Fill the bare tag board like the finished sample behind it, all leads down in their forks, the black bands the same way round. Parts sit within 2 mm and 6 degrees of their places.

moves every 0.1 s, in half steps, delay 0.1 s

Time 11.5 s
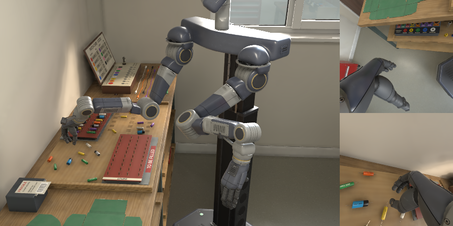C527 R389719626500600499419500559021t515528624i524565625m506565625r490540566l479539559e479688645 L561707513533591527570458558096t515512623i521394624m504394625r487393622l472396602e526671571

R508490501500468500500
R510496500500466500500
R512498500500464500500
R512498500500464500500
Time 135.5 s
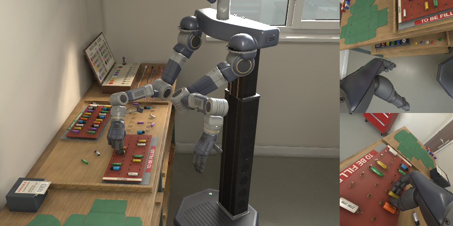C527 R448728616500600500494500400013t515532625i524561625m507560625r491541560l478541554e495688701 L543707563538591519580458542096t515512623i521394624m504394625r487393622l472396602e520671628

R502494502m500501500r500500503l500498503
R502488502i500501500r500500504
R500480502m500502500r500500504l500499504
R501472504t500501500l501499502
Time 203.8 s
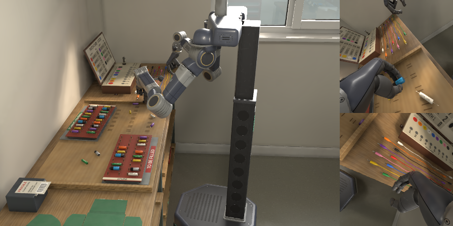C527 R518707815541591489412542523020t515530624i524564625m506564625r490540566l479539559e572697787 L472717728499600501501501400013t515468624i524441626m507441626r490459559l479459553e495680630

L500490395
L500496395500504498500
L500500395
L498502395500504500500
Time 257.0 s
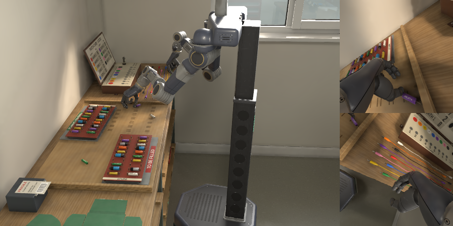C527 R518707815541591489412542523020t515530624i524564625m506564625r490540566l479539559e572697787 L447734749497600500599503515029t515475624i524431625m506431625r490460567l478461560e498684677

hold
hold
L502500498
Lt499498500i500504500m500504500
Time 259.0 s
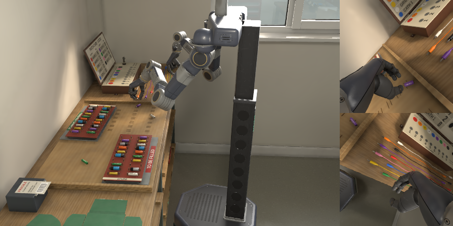C527 R518707815541591489412542523020t515530624i524564625m506564625r490540566l479539559e572697787 L458721751499600501593501464020t515471625i524436626m506436626r490460566l479461559e498687664

L512526500500522498500
L508514499500514500500
L504506499
hold
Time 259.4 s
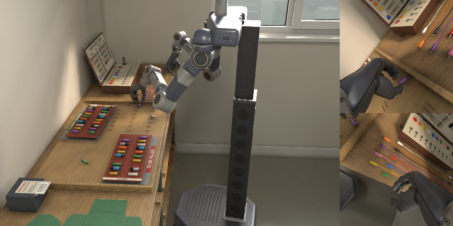C527 R518707815541591489412542523020t515530624i524564625m506564625r490540566l479539559e572697787 L461727752500600500585500448020t515471625i524436626m506436625r490460566l479461559e499689661

hold
hold
L498500502
L497504507
L495508509
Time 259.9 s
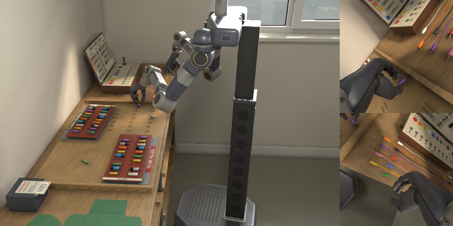C527 R518707815541591489412542523020t515530624i524564625m506564625r490540566l479539559e572697787 L460728753500600500585500448020t515471625i524436626m506436625r490460566l479461559e499688661

L495512509
L499518504
L500524500
L502522498
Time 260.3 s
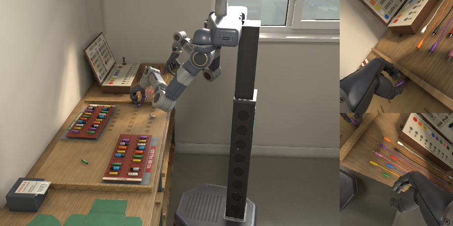C527 R518707815541591489412542523020t515530624i524564625m506564625r490540566l479539559e572697787 L460730754500600500585500448020t515471625i524436626m506436625r490460566l479461559e499688663

L502514498
hold
hold
hold
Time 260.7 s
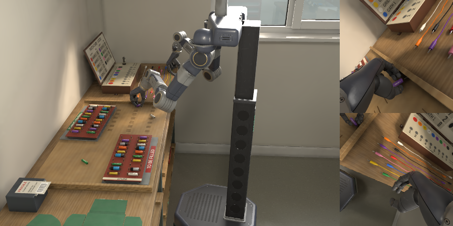C527 R518707815541591489412542523020t515530624i524564625m506564625r490540566l479539559e572697787 L460734754500600500586500448020t515471625i524436626m506436625r490460566l479461559e500689663

Lt500494500i500506500m500505500
hold
Li500506500m500506500
Lt500497499i500503499m500503498
Lt500496499i500503499m499504498r500500498l500499498
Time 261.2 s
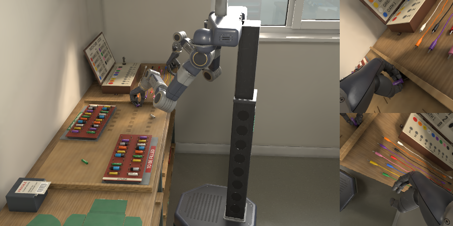C527 R518707815541591489412542523020t515530624i524564625m506564625r490540566l479539559e572697787 L459734755500600501585501448011t515466625i524441626m507438626r490460566l479461559e500689663

Lr500500497
Lt501495499i499503499m499505499l501500497
Lr500500497l501500498
L501496496i499504499l500500498
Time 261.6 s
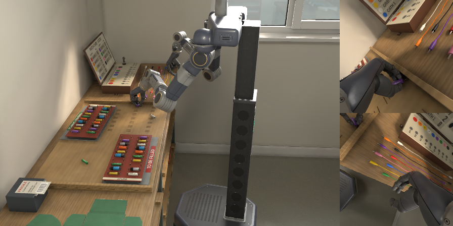C527 R518707815541591489412542523020t515530624i524564625m506564625r490540566l479539559e572697787 L460734755500600501585501448010t515465624i524442626m506438626r490460563l479460557e500689663

L501492496t501495499m500506498r500499498l500499498
L501492496r500499498
L501494496500500500500l500499498
Lm500502499l500500499
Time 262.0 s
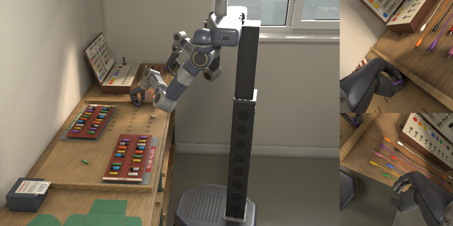C527 R518707815541591489412542523020t515530624i524564625m506564625r490540566l479539559e572697787 L460733754500600500585500448009t515466625i524442626m506441626r490459561l479460555e500689663

Lt500495498i500503499
Ll500500501
L500500498
L500504498
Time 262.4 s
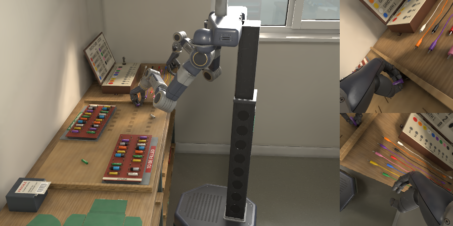C527 R518707815541591489412542523020t515530624i524564625m506564625r490540566l479539559e572697787 L460733754500600500585500448009t515466624i524443626m506440626r490459560l478460554e500689663

L502506498
L504504497
L502504498
hold
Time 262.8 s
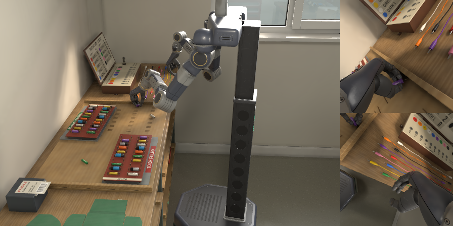C527 R518707815541591489412542523020t515530624i524564625m506564625r490540566l479539559e572697787 L459734754500600500585500448009t515466624i524443625m506440626r490459560l478459555e500689663

L504502497t501493499i499503499
Lt501493498
Lt501492498l501500499
L502500498t500493498r499499499
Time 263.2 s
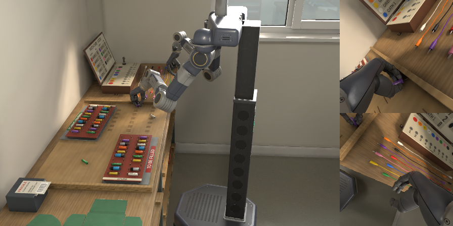C527 R518707815541591489412542523020t515530624i524564625m506564625r490540566l479539559e572697787 L459734754499600500585501448009t515466625i524443625m506441625r490459560l478459555e500689663

L502496498
L502486498
L502474498t500495499
L501462492500498500500t501495499
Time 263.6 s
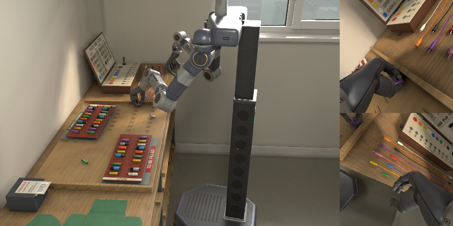C527 R518707815541591489412542523020t515530624i524564625m506564625r490540566l479539559e572697787 L460733754500600500585500448009t515465624i524442626m506440626r490458559l479459554e500689663

L501454484500494500500m500502499r500500501l500500501e491492493
L503452467500486500500e496498486
L504452447500476500500e507506479
L505456426500470502500e518516471
